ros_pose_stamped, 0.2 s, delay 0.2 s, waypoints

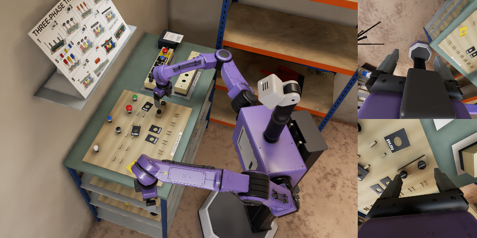R 425 -459 88, 0 0 -100, -74 -67 1, 84. L 564 160 320, 0 0 -100, 0 -100 0, 94. Base. Camera 568 611 1397, -13 -58 -81, -98 18 3
right_pose: {position: {x: 0.4253, y: -0.4590, z: 0.0882}, orientation: {x: 0.914, y: -0.406, z: -0.002, w: 0.002}}
right_gripper: {position: 0.0838}
left_pose: {position: {x: 0.5644, y: 0.1603, z: 0.3199}, orientation: {x: -1.000, y: 0.000, z: 0.000, w: 0.001}}
left_gripper: {position: 0.0940}
base: {forward: 0.0000, left: 0.0000, turn_left: 0.000}

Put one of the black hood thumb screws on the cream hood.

right_pose: {position: {x: 0.4564, y: -0.4220, z: 0.0702}, orientation: {x: 0.946, y: -0.324, z: -0.001, w: -0.002}}
left_pose: {position: {x: 0.5647, y: 0.1602, z: 0.3209}, orientation: {x: -1.000, y: 0.000, z: 0.000, w: 0.000}}
base: {forward: 0.0000, left: 0.0000, turn_left: 0.001}
